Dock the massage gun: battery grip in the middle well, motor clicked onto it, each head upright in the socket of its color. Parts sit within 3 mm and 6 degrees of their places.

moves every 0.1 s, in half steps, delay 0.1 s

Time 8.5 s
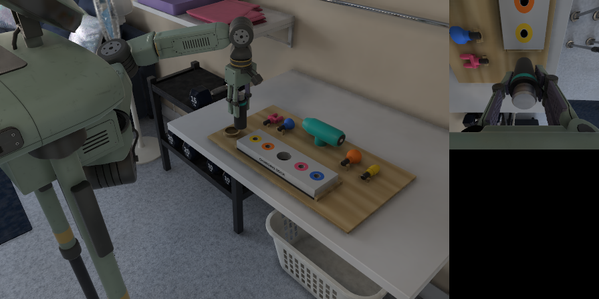C536 R508651513496600504422500437040e421604509

R565496416
R565500414
R567502414
R562504420
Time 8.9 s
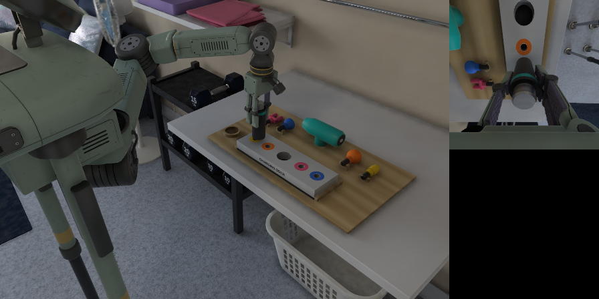C536 R520650497496600504422500437040e432602509

R558506425
R552506433
R545504443
R534506456
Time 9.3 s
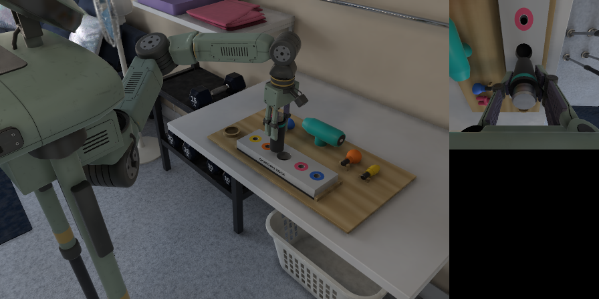C536 R533652481496600504422500437040e450600505

R517506475
R506504492
hold
hold
